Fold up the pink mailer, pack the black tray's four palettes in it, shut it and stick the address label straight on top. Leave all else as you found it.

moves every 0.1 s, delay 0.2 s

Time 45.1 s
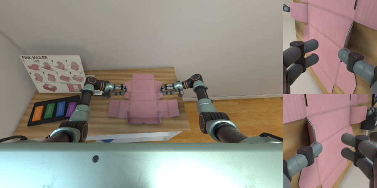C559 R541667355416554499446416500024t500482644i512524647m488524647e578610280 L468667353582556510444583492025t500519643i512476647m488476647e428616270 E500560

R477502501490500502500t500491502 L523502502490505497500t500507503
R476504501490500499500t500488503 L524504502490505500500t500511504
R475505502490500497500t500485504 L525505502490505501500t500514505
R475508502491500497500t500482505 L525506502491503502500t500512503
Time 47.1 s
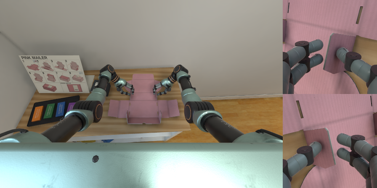C560 R531672353446581477416448514017t500482645i512516646m488516646e562605289 L477672352555581478416552484011t500514644i512486645m488486645e444605288 E500560

Rt500497502i500503501m500503501 Li500495502
hold
hold
hold
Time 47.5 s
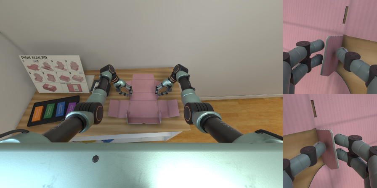C560 R533673353451584477413452512013t500484645i512515646m488514646e562606288 L475673352550584478413548486017t500517645i512484646m488484646e445605287 E500560

hold
L500498499
R500498498 L500498498
hold
R500499498
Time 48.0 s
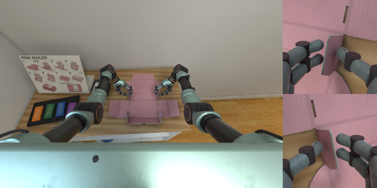C560 R533673353451584477413452512018t500482646i512517646m488516646e562606288 L475673352550584478413548486017t500518646i512483646m488483646e445605287 E500560

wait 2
Rt500506500i500496500m500496500 Lt500495500i500505500m500504500
L500499499501500500500
R499500498t500506500i500496500m500495500 Lt500495500i500505500m500505500
Rt500506500i500496500m500495500 L501500498500500500500t500495500i500505500m500505500
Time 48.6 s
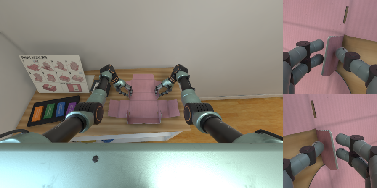C560 R533673353451584477413452512014t500485646i512515646m488515646e562606288 L475673352550584478413548486014t500515646i512485647m488485646e445605287 E500560

R499500499t500506500i500496500m500495500 Lt500495500i500505500m500505500
Rt500506500i500495500m500495500 L500500499t500495500i500505500m500505500
Rt500500499i500495500m500499500 L500500499t500500499i500505500m500505500
R499500498501500500500t500506497i500496498m500495498 L500500498501500500500t500494497i500504498m500504498
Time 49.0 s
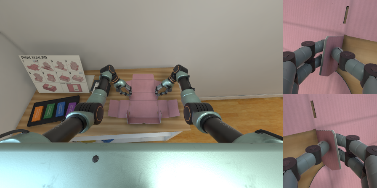C560 R533673353451584477413452512003t500491646i512511647m488511647e562606288 L475673352550584478413548486003t500510646i512490647m488490647e445606286 E500560

R499500496508500500500t500517491i500489494m500487494 L500499496507500500500t500484492i500512494m500511494
R499498493515500500500t500526485i500483491m500481490 L500498493515500500500t500475486i500518490m500517490
R498497490519500500500t500526484i500481490m500479489 L499497490519500500500t500475485i500519490m500519490
R496496487522500500500t500524485 L498497487522500499500i500520490
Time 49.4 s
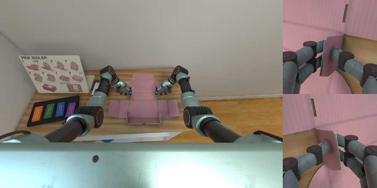C560 R533674351451586486413451507000t500494645i512509646m488509647e562612279 L475674350550586488413549491000t500508645i512492646m488492646e445611278 E500560

R495497486524500501500 L497497486524500499500m500519490
R495498486524500501500 L496498486524500499500
R494498485523499500500t500523486 L497499486523500499500t500477487
R494499484520499500500 L497499484520501500500
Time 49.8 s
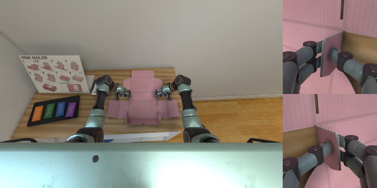C559 R532673348450586512413451492000t500495644i512509646m488509647e562620264 L474673347549586514413549506000t500507644i512492646m488492646e445620263 E500560

R495500482517500501500 L496500482517501500500
R495501481513500501500 L496501481513500499500
R495502480510500501500 L497502481510500499500
R496504480508500500500 L498504481508500500500
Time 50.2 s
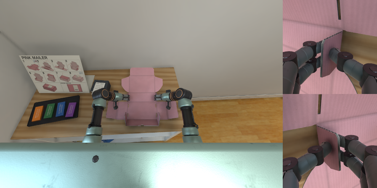C559 R530672342450580535413455479000t500495644i512509646m488509647e560624244 L472672341549579536413545520000t500506644i512492646m488492646e445624242 E500560

R497505480506500500500 L499506481505500500500
R498508480 L500508481t500478488i500521489m500520489
R499511482t500522488i500480490m500478489 L500511481
R499513483 L500514482499501500500
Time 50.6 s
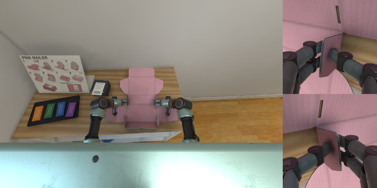C559 R529673334451575544413458474000t500495644i512510646m488509646e559624231 L471673334549575544413543524000t500506644i512492647m488492646e444624230 E500560

R499515484t500520489i500478489m500477488 L500516484t500480489i500522488m500522489
R499516486 L501517486t500482490i500523487m500523488
R499514488t500512494i500484492m500483492 L500516488498500500500
R499509493t500502499i500496498m500496498 L500511492t500484492i500525486m500525487
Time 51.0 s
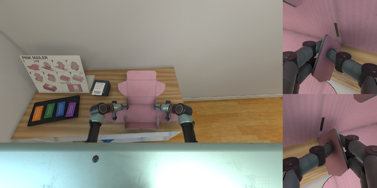C559 R529677329450575544413458474000t500498642i512511647m488510647e559624225 L471677328549574545413543525000t500503642i512491648m488490647e444624224 E500560

R499504496t500498501i500500499m500501500
R499501496t500496501i500501499m500501500
R499499497t500495501i500502499m500502500
R499498498t500492501i500504499m500504499 Lt500485493i500525485
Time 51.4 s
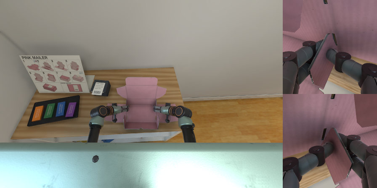C559 R529679326450575543413458474000t500496643i512514648m488513648e559623222 L471679326549574546413543525000t500503642i512491648m488490647e444623221 E500560

R500493496t500488502i500505499m500505499
R500480489499500501500i500502500m500503500
R501471483497502502500m500501500
R502473484492505503500i500499500
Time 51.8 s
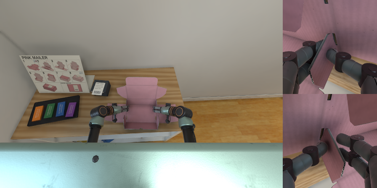C559 R529675323450575543414457475016t500485645i512518647m488517647e559623219 L471679326549574546413543525000t500503642i512491648m488490647e444623221 E500560

R503479488487509506500 Lt500486493i500526484m500525486
R504486494482514509500
R505493498477517511500
R506496499475518513500
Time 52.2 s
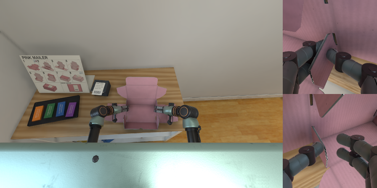C559 R530666318449578535415447495018t500483645i512517647m488517647e561622218 L471679326549574546413543525000t500503642i512491648m488490647e444623221 E500560

R507496499474518513500 Lt500487494m500526486
R507497499474518513500
R507498499474519512500
R507500499474519512500
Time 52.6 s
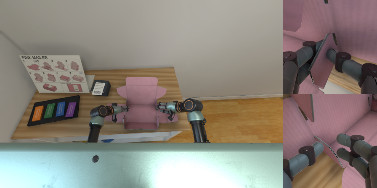C559 R532664317443579521428439534018t500483645i512517647m488517647e568623225 L471679326549574546413543525000t500503642i512491648m488490647e444623221 E500560

R506504498474519513500 Lt500487495i500527483
R506508498474519513500
R507510498474519512500
R507512498474519512500
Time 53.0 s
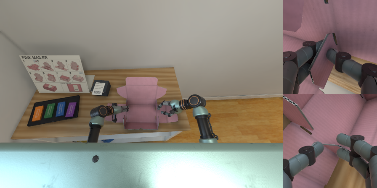C559 R535666316431572507458453578018t500483645i512517647m488517647e579622233 L471679326549574546413543525000t500503642i512491648m488490647e444623221 E500560

R507513498475519512500
R506513498474519513500
R505511498477516511500 Lt500488495i500527482m500526485
R503506499488509506500
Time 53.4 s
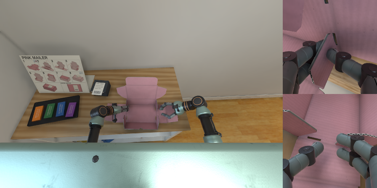C559 R538670316422562502486480597018t500483645i512517647m488517647e583622236 L471679326549574546413543525000t500503642i512491648m488490647e444623221 E500560

hold
R500499499500500500500
hold
Lt500489496i500528482
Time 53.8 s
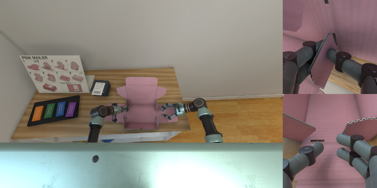C559 R539673316417556502499495600018t500483645i512517647m488517647e585621237 L471679326549574546413543524000t500503642i512491647m488490647e444623221 E500560

Rt500498501i500501500m500502500
Rt500482504i500517503m500518503
Rt500452502i500548501m500548501
Rt500430487i500561494m500561494
Rt500436478i500559484m500563481
Rt500460478i500540482m500540482
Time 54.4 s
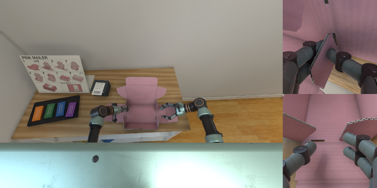C559 R539673316417556502499495600056t500463649i512536650m488536650e585621237 L471679326549574546413543525000t500503643i512491647m488490647e444623221 E500560

Ri500526484m500524485
Rt500495495
Rt500495495i500506495 Li500528481m500527485
Rm500502498
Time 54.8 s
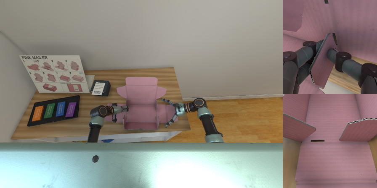C559 R539672316417556502499495600126t500403631i512596633m488597633e585621237 L471679326549574546413543525000t500503643i512491647m488490647e444623221 E500560

R497503497501501500500m500500499
R490511489503504499500
R484517485505506498500
R480517490505507498500 Li500529480m500527484
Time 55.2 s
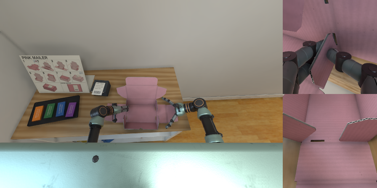C559 R539673315417556502499495600126t500398626i512601629m488602629e585621237 L471679326549574546413543525000t500503643i512491647m488490647e444623221 E500560

R479512499503507498500m500503498
R481508502501506499500m500503498
R487504504500504500500
R493501509499502501500
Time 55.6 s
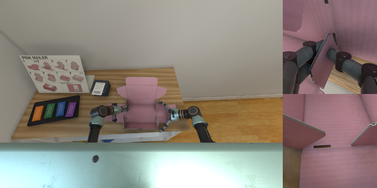C559 R531680312420558514509488599126t500398626i512601629m488600630e577622228 L471679326549574546413543525000t500503643i512491647m488490647e444623221 E500560

R497498514498500502500
R498497515497498502500
R496496514496496503500t500501501i500499501m500499501
R492496510496493505500t500504503i500497502m500497502
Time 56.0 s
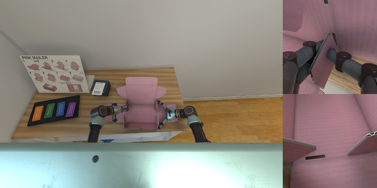C559 R527681316419557515512491599126t500397625i512601629m488603628e574624233 L471679326549574546413543525000t500504643i512491647m488490646e444623221 E500560

R491496505497491505500t500509506i500494505m500494505
R494496502498494503500t500516511i500489508m500489508
R498497500t500523514i500482512m500483511
R499499498499500500500t500518511i500480512
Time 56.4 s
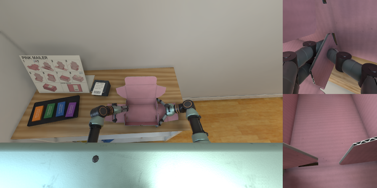C559 R525680319415552504502496600126t500399626i512600630m488600631e572624241 L471679326549574546413543524000t500504643i512491647m488490646e444623221 E500560

R498499498499499500500t500516509i500478512m500486507
R498499498499499500500t500517509i500474511m500483506
R498499498499499500500t500518509i500473511m500480506
R499499498499498500500t500517508m500482506 Lt500487495i500529479m500526485
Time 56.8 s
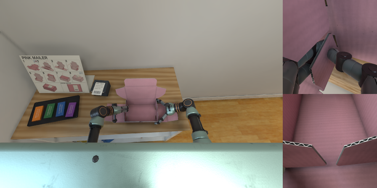C559 R525679319414551502501498600126t500416637i512590637m488584641e573624243 L471679326549574545413543524000t500504643i512491647m488491646e443623221 E500560

Rt500516507m500483506
R500500497500498500500t500522508i500479509m500477508
R500499497499498500500t500528510i500473511m500469510
R501499496m500468509 Lt500485493i500528480
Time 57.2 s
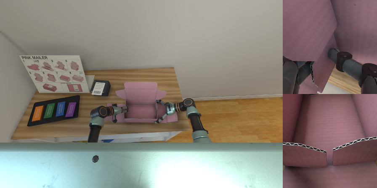C559 R525678319414551502502500600126t500420641i512579641m488578643e573624243 L471680325549575545413543524000t500505644i512492647m488491646e444623220 E500560

R501499496500497500500 Lt500490496i500519489m500517492
Rm500467508 L501499501t500497499i500505498m500504498
R500500496500497500500 L501499501t500501500i500499500m500499500
R500500496t500527508i500475508m500466508 Lt500502500i500498500m500498500
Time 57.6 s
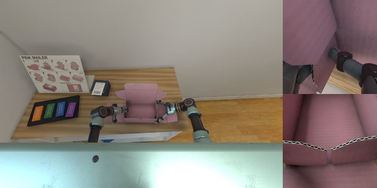C559 R526678319414550501502501600126t500420642i512578644m488576645e574623243 L471680325549575545413543524000t500506644i512492647m488491646e444623220 E500560

L501498501t500503500i500497499m500497499
R499500496499497500500t500526508m500464508 Lt500506500i500495499m500495499
Rt500526508i500477507 Lt500509500i500493499m500494500
Rt500524508i500480506m500467507 Lt500510501i500495500m500496501
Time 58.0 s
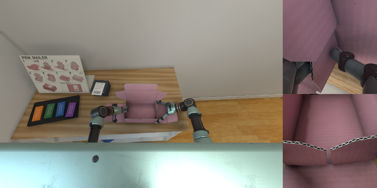C559 R526678319414550500501501600126t500418642i512576645m488575646e574623243 L471679325549575544413543524004t500510644i512489647m488488646e444623221 E500560

R500500499t500523509i500482506m500469507 Lt500506501
Rt500521508i500486505m500473506 Lt500502501
Rt500519508i500489504m500478506 Lt500499500
Rt500517507i500492503m500482505 L499500499t500499500
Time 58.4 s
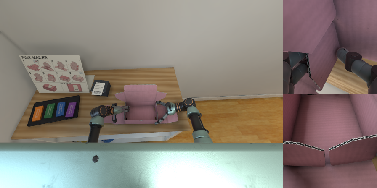C559 R526678318413550499500501600126t500416640i512575646m488573646e574623243 L472680325549575544413543524019t500519645i512483646m488483647e444623221 E500560

Rt500516507i500493503m500484505
Rt500515507i500494503m500485505
hold
Rt500521509i500487505m500477506 L500500500
Rt500525509i500483505m500473506
Rm500472507
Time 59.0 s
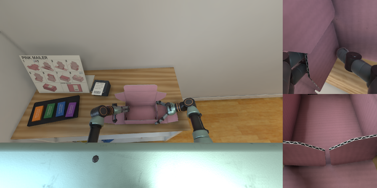C559 R526678318414550499499501600126t500416641i512577645m488575646e574623244 L471680326549575544413543524018t500518645i512483646m488483647e444623221 E500560

Rt500524509m500472507 L500498499t500502500i500497500m500498500
Ri500486505m500471507 L500488499m500497500
Rt500520508i500489504m500473506 L500474499m500498500
Rt500519507i500490504m500476506 L500467498498499498500t500504500i500496500m500496500
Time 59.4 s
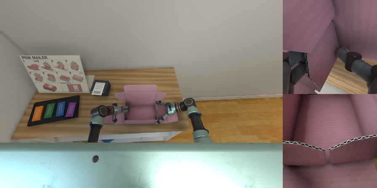C559 R526678318414550499499501600126t500417641i512575645m488574646e574623244 L472679326549575544413543524020t500519645i512482646m488482647e444623221 E500560

Rt500518507i500491503m500479505 L501467498496498496500t500502500i500498500m500498500
Rt500517507i500493503m500481505 L503470497491495491500t500505500i500495500m500495500
Rt500516507m500482505 L505472496485491485500t500502500i500498500m500498500
Ri500494503m500483505 L507476495480489480500t500506500i500494500m500494500
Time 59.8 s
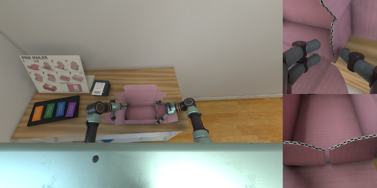C559 R526678318414550499499501600126t500416641i512576645m488574646e574623244 L472666325552575542415548519027t500522645i512479646m488479647e443623221 E500560

Rt500520508i500490504m500477506 L508478494477487477500t500502500i500498500m500498500
Rt500525509i500485505m500472507 L508480495475486476500t500506500i500494500m500494500
Ri500486505m500471507 L508482497475487476500t500502500i500498500m500498500
Rm500470507 L509485499475487476500t500506500i500494500m500494500
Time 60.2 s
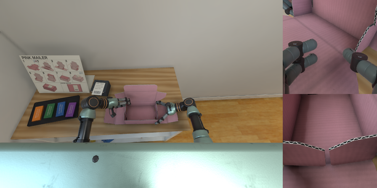C559 R526678318414550499499501600126t500416641i512576645m488574646e574623244 L476655323567567530433573486036t500527645i512474647m488474647e436624225 E500560

Rt500525509i500486505m500469507 L509487500476486476500t500502500i500498500m500498500
Rm500468506 L508490505478487479500t500505500i500495500m500494500
L506494511483490484500i500496500
L504497519488494489500
